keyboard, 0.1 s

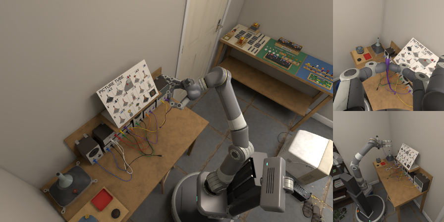R 64 776 641, -86 49 -15, -24 -14 96, 4, tips 0 -17 158, 30 126 155, 0 10 161, -30 125 156. Camera 1460, 6 81 59, 100 -7 0

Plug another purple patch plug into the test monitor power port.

> d3 w3 x4
